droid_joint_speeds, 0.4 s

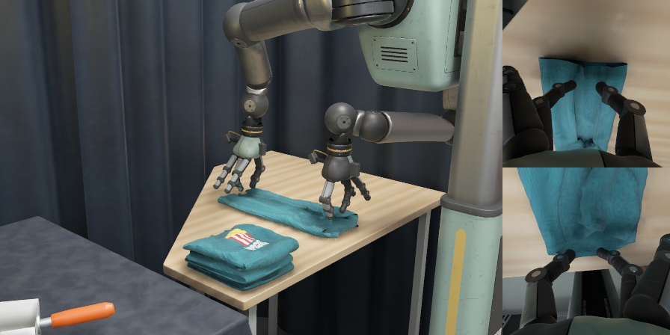R joints 0 16 -66 117 22 -105 138, 245 3 804, 0 -2 -100, -4 -100 2, 32, tips 0 -26 145, 23 102 129, 0 24 147, -23 102 129. L joints 80 -6 -124 59 -58 3 -113, 561 -17 795, 7 4 -100, -4 -100 -4, 30, tips 0 24 145, 23 -99 132, 0 -23 146, -23 -101 131. Torso joints 815. Base. Camera -550 1260 1353, 62 -73 -29, -76 -65 1

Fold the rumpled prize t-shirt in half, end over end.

[0.02, -0.03, 0.10, 0.06, -0.08, -0.13, -0.28, 0.74, 0.000, 0.000, 0.000, 0.000, 0.000, 0.000, 0.000, 0.000, 0.000, 0.000, 0.000, 0.000, 0.00, 0.07, 0.14, -0.07, -0.14, 0.12, 0.25, 0.75, 0.000, 0.000, 0.000, 0.000, 0.001, -0.002, 0.000, 0.000, 0.000, 0.000, 0.000, 0.000, 0.000, 0.000, 0.000, 0.000]
